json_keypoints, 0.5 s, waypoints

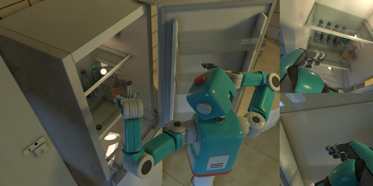R 285 -12 1493, 42 79 -45, 90 -40 14, 63, tips 10 -8 81, 14 69 82, 3 70 83, -8 70 80, -19 69 68. L 99 330 1562, 81 -40 -44, -28 -90 33, 63, tips 10 8 81, 14 -69 82, 3 -70 83, -8 -70 80, -19 -69 68. Camera -506 291 2143, 73 -1 -69, -8 -99 -7
{"right": {"points": [234.5, -106.6, 1546.4, 247.6, 4.9, 1486.9, 323.0, -28.8, 1498.8], "thumb": [9.8, -7.6, 81.3], "index": [13.9, 69.4, 82.1], "middle": [2.6, 69.8, 82.7], "ring": [-8.3, 70.1, 80.3], "little": [-18.6, 68.6, 67.6]}, "left": {"points": [2.2, 378.2, 1614.2, 87.3, 292.1, 1575.6, 110.3, 367.5, 1548.3], "thumb": [9.9, 7.6, 81.3], "index": [13.9, -69.4, 82.1], "middle": [2.6, -69.7, 82.7], "ring": [-8.3, -70.3, 80.2], "little": [-18.6, -68.6, 67.6]}}

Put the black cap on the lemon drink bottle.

{"right": {"points": [234.5, -106.1, 1546.2, 247.7, 5.4, 1486.8, 323.0, -28.2, 1498.9]}, "left": {"points": [2.5, 377.8, 1523.6, 87.7, 291.7, 1485.0, 110.7, 367.1, 1457.9]}}
